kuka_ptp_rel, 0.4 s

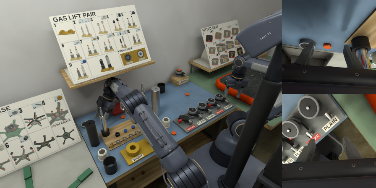R joints -34 -34 -45 117 -43 86 40, 217 -420 871, 1 1 -100, -70 -71 -1, 61. L joints -12 61 -4 46 -50 91 -68, 635 252 812, -5 58 -81, -100 -7 1, 65. Torso joints 334. Base. Camera -136 539 1507, 65 -51 -56, -63 -77 -4

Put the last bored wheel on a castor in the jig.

R: PTP_REL {A1 -0.16, A2 -1.00, A3 -1.18, A4 -0.95, A5 -1.07, A6 1.06, A7 -4.71}
L: PTP_REL {A1 5.67, A2 3.05, A3 0.32, A4 -8.02, A5 -2.46, A6 -7.20, A7 -14.78}
